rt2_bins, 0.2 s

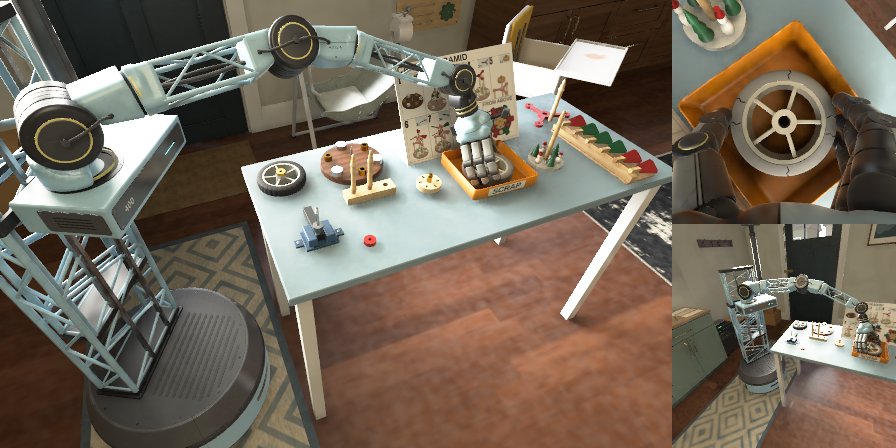R 998 435 40, 49 -13 -86, -25 -97 1, 143, tips 0 -83 177, 30 72 180, 0 83 178, -30 81 178. Base. Camera 696 -636 803, -11 70 -70, 99 13 -3

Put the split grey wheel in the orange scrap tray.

0 128 128 128 128 128 128 14 128 125 127 128 129 128 128 131 127 128 131 127 128 128 128
